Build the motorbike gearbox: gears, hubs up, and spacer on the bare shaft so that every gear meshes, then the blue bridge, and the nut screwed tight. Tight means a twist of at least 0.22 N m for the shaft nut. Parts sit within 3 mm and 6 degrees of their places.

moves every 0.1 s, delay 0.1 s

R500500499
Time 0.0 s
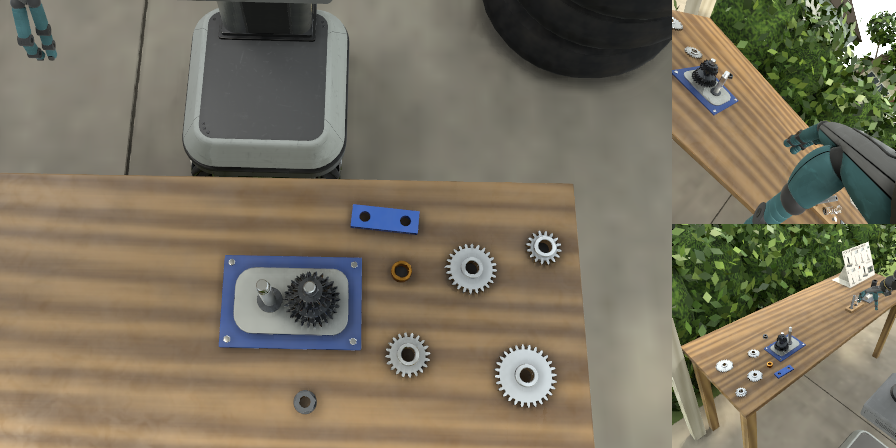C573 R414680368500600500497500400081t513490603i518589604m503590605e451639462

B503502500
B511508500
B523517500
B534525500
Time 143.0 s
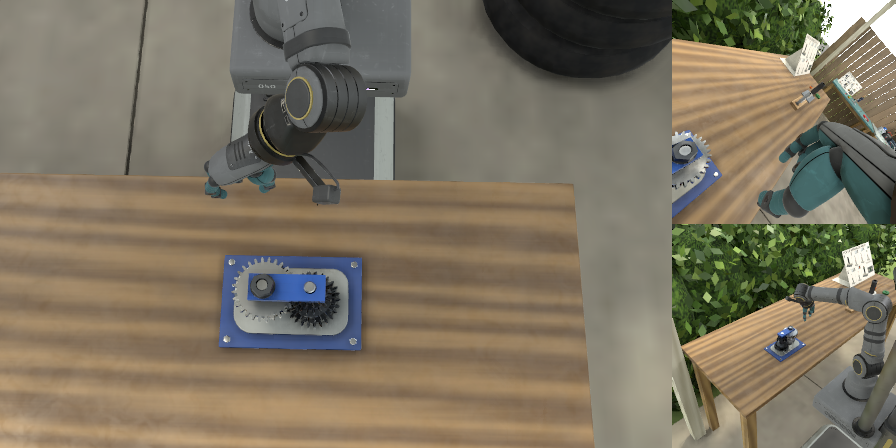C573 R470698320500600500401500486025t512514604i513565605m505536562e482640403

done
